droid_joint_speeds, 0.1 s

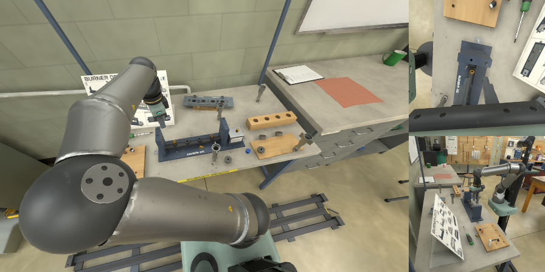R joints -91 42 -90 104 43 79 65, 431 230 203, 0 0 -100, 96 28 0, 22. Torso joints 432. Base. Camera 5 135 635, 59 -12 -80, -20 -98 0

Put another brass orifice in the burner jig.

[0.11, -0.09, 0.26, -0.27, -0.12, 0.04, -0.98, 0.80, 0.008, 0.000, 0.000, 0.00]
